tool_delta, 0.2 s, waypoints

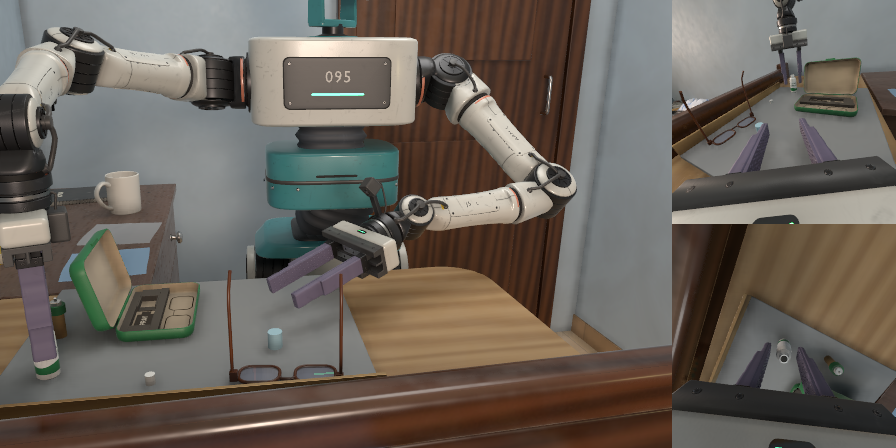R -352 339 624, 0 100 0, -47 0 88, 48. L -69 342 781, -76 25 -59, -61 0 79, 56. Base. Camera 401, 0 29 96, 100 0 0

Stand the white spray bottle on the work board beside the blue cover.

R500500500500500500474 L500500500 B500500500
